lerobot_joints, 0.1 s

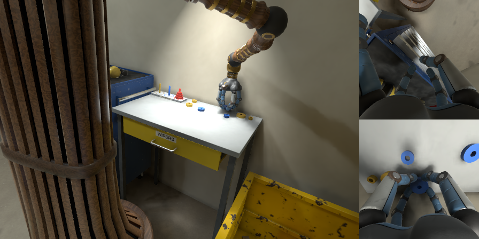R joints 67 77 -115 86 77 -64 -5, 641 -507 901, 0 0 -100, 87 50 0, 44, tips 0 -21 178, 21 0 178, 0 43 178, -42 0 178. L joints 86 78 -115 140 63 -84 51, 398 338 1033, 0 0 -100, -99 14 0, 20, tips 0 14 179, 140 0 161, 0 -26 179, -45 0 179. Torso joints 511. Base. Camera -623 -560 1342, 88 24 -41, 30 -95 8
{"right_j1.pos": 66.9, "right_j2.pos": 77.0, "right_j3.pos": -115.1, "right_j4.pos": 85.8, "right_j5.pos": 77.3, "right_j6.pos": -64.5, "right_j7.pos": -5.2, "right_grip.pos": 22, "right_thumb_x.pos": 0.0, "right_thumb_y.pos": -20.5, "right_thumb_z.pos": 178.3, "right_index_x.pos": 21.4, "right_index_y.pos": 0.4, "right_index_z.pos": 178.5, "right_middle_x.pos": 0.1, "right_middle_y.pos": 42.8, "right_middle_z.pos": 178.4, "right_ring_x.pos": -41.7, "right_ring_y.pos": 0.0, "right_ring_z.pos": 178.1, "left_j1.pos": 85.5, "left_j2.pos": 77.5, "left_j3.pos": -114.8, "left_j4.pos": 140.5, "left_j5.pos": 62.7, "left_j6.pos": -84.5, "left_j7.pos": 51.0, "left_grip.pos": 10, "left_thumb_x.pos": 0.0, "left_thumb_y.pos": 14.3, "left_thumb_z.pos": 178.7, "left_index_x.pos": 139.8, "left_index_y.pos": -0.1, "left_index_z.pos": 160.9, "left_middle_x.pos": 0.0, "left_middle_y.pos": -25.6, "left_middle_z.pos": 179.3, "left_ring_x.pos": -44.6, "left_ring_y.pos": 0.1, "left_ring_z.pos": 178.9, "t1.pos": 510.6, "forward.pos": 0.0, "left.pos": 0.0, "turn_left.pos": 0.0}

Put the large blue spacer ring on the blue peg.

{"right_j1.pos": 67.1, "right_j2.pos": 77.6, "right_j3.pos": -114.6, "right_j4.pos": 87.0, "right_j5.pos": 77.5, "right_j6.pos": -65.1, "right_j7.pos": -4.5, "right_grip.pos": 15, "right_thumb_x.pos": 0.0, "right_thumb_y.pos": -11.1, "right_thumb_z.pos": 173.0, "right_index_x.pos": 7.0, "right_index_y.pos": 0.1, "right_index_z.pos": 171.0, "right_middle_x.pos": 0.2, "right_middle_y.pos": 28.4, "right_middle_z.pos": 173.1, "right_ring_x.pos": -27.6, "right_ring_y.pos": -0.1, "right_ring_z.pos": 172.8, "left_j1.pos": 85.6, "left_j2.pos": 77.5, "left_j3.pos": -114.8, "left_j4.pos": 140.5, "left_j5.pos": 62.7, "left_j6.pos": -84.5, "left_j7.pos": 51.0, "left_grip.pos": 10, "left_thumb_x.pos": 0.0, "left_thumb_y.pos": 13.8, "left_thumb_z.pos": 178.7, "left_index_x.pos": 139.9, "left_index_y.pos": -0.1, "left_index_z.pos": 160.9, "left_middle_x.pos": -0.1, "left_middle_y.pos": -25.3, "left_middle_z.pos": 179.2, "left_ring_x.pos": -45.0, "left_ring_y.pos": 0.1, "left_ring_z.pos": 179.5, "t1.pos": 510.7, "forward.pos": 0.0, "left.pos": 0.0, "turn_left.pos": 0.0}
